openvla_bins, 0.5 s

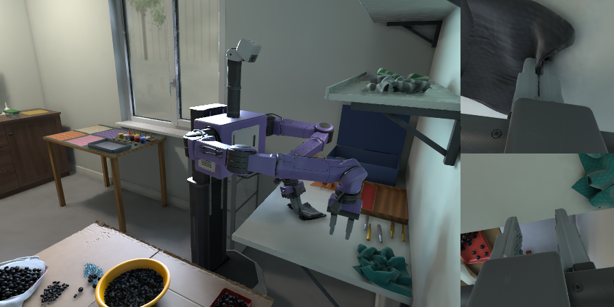R 360 258 918, -2 94 33, 87 18 -47, 39. L 297 248 1224, 26 96 12, -88 29 -37, 6. Base. Camera 651, 2 -94 -33

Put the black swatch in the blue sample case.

128 128 128 128 128 128 105 158 88 127 131 126 123 12 128 128 128
